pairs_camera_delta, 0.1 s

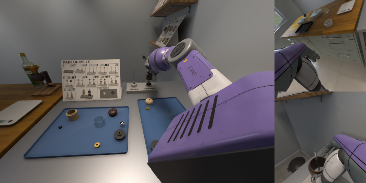R 104 -143 832, -33 37 87, 86 -26 44, 30, tips 15 16 124, 15 78 125, 7 45 63, -10 43 56. L -500 346 -176, 0 86 51, 78 32 -53, 96, tips 15 12 123, 21 -106 124, 4 -106 125, -13 -107 122. Base. Head -52 31. Camera 1343, 0 -86 -51

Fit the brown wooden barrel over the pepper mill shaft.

R: position x=-1 y=+15 z=+9 rotation rx=+0.0 ry=-0.1 rz=+0.0 grip=-15 thumb thumb_x=+2 thumb_y=+15 thumb_z=-3 index index_x=+1 index_y=-15 index_z=-2 middle middle_x=+0 middle_y=+0 middle_z=+0 ring ring_x=+0 ring_y=+0 ring_z=+0 | L: position x=+0 y=+0 z=+0 | base forward=+0 left=+0 turn_left=+0.0 | head pan=+0.1 tilt=+0.0
